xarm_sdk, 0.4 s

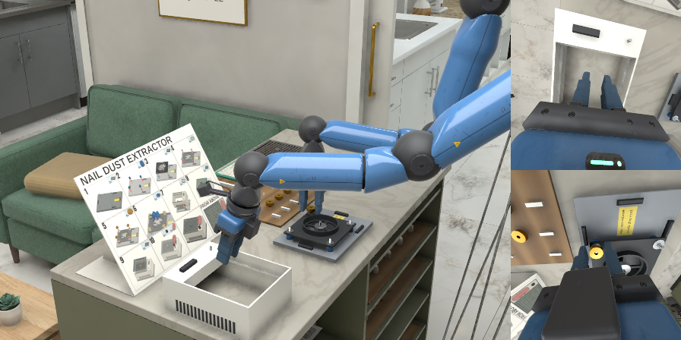R 463 -295 55, 0 0 -100, -84 55 0, 32. L 717 34 131, 23 -20 -95, -64 -77 1, 24. Base. Camera 803 1247 864, -11 -91 -40, -99 13 -2
right.set_servo_cartesian([462.7, -295.0, 54.9, -179.9, 0.1, -123.3])
right.set_gripper_position(292)
left.set_servo_cartesian([716.5, 34.3, 130.5, 179.7, -18.0, -39.7])
left.set_gripper_position(216)
base.move(0.0, 0.0, 0.0)

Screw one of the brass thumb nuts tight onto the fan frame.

right.set_servo_cartesian([462.2, -294.9, 54.1, -179.9, 0.1, -72.5])
